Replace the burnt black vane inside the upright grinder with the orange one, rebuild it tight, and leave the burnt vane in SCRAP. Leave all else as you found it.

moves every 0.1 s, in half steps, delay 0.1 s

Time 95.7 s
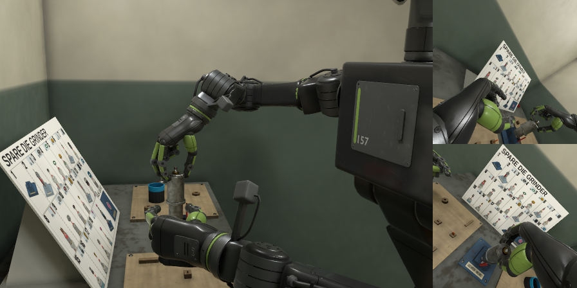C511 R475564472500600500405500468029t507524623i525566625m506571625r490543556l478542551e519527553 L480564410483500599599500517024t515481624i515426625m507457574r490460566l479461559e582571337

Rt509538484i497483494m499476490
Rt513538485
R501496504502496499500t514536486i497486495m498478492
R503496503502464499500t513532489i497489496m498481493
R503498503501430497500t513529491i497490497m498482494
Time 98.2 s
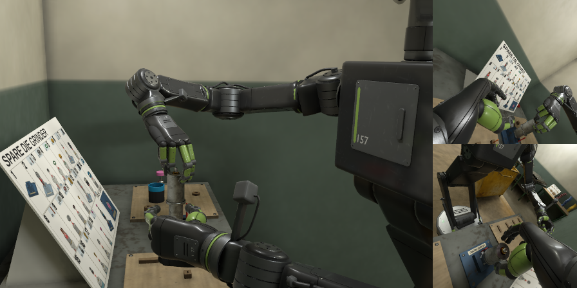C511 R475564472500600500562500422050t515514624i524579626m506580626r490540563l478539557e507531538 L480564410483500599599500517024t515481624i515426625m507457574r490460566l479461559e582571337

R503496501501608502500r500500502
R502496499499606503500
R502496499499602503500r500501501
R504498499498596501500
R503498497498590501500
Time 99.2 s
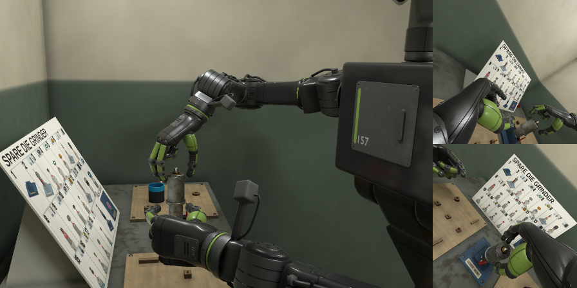C511 R475564472500600500408500461050t515514625i524579626m506580626r490540566l479539559e522526556 L480564410483500599599500517024t515481624i515426625m507457574r490460566l479461559e582571337

R501496497503584501500
R502498499503542501500
R503498501
hold
Rt500505500i500495500m500494500
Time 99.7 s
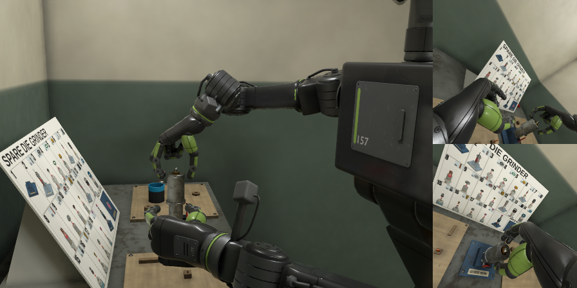C511 R475564472500600500400500508050t515514625i524579626m506580626r490540566l479539559e512529545 L480564410483500599599500517024t515481624i515426625m507457574r490460566l479461559e582571337

hold
Rt500505500i500494500m500494500
Rt500504500i500494500m500494500
R504498499t500504500i500494500m500494500
Rt500504500i500494500m500494500
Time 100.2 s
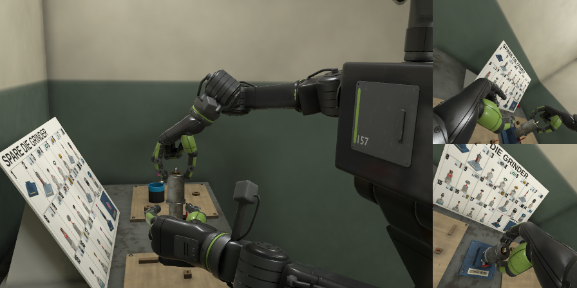C511 R475564472500600500400500508036t515520625i524571626m506572626r490540566l479539559e512529545 L480564410483500599599500517024t515481624i515426625m507457574r490460566l479461559e582571337

Rt500504499i499497499m500497499
Rt501512497i499495498m500494497r500500498l500500498
Rt501520495i498491497m500491496r500500497
Rt501522494i499490497m499490496r500500497l501500497
Rt501514497i499493499m500493498r500500497
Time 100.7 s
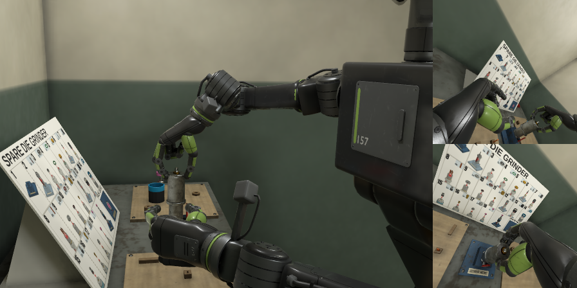C511 R475564472500600500400500508032t515522624i524569625m506570625r490540563l479539557e512529545 L480564410483500599599500517024t515481624i515426625m507457574r490460566l479461559e582571337

Rm500493498r500500497l501501497
R502498499500476500500t500514497r500500497
R502498499500430500500r500500497l500500498
R504498500499404498500t500515497i499492498m500492497r500501497l500500498
R505498502497404499500t500517496i499491498m500491497l500501498
R503498501497406499500t500519495i499490497m499490496r500501498l500501498
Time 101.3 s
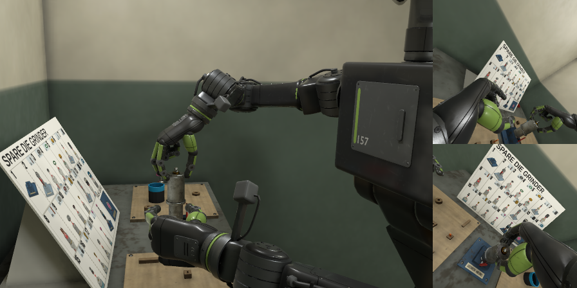C511 R475564472500600501406501465032t516522624i524570625m506570625r490540559l479540553e519527553 L480564410483500599599500517024t515481624i515426625m507457574r490460566l479461559e582571337

R502498499498410501500t500520495
R502498499498412501500r499501499l500501499
R502498499497410499500m500490497
R502498499499406498500
R502498499500402500500r500501499
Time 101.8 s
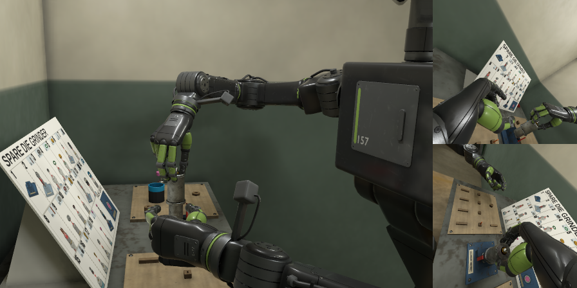C511 R475564472500600500465500406032t515522624i524569625m506569625r490542556l478541551e523527557 L480564410483500599599500517024t515481624i515426625m507457574r490460566l479461559e582571337

R502498499498396501500
R502498499499390498500e440514431
R502498499499390498500
R504498499500408500500t500512497i499494499m500494498
R504496499500450500500t500502500i500499500m500499500
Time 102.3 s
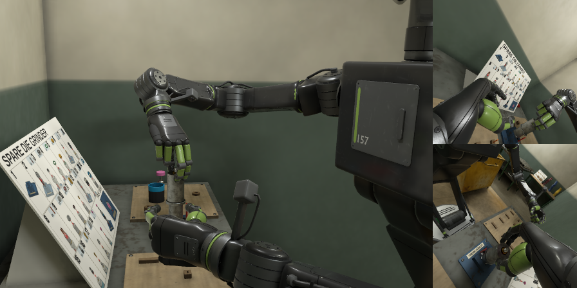C511 R475564472500600500559500420032t515522624i524569625m506570625r490543556l478542551e509531541 L480564410483500599599500517024t515481624i515426625m507457574r490460566l479461559e582571337

R504498499502484499500t500498500i500502500m500502500
Rt500497500i500504500m500504500
Rt499493500i500508500m500509500r500499502l500499501
Rt499493500i500508500r500497503l500499504
Rt499496500r500498506l500499503
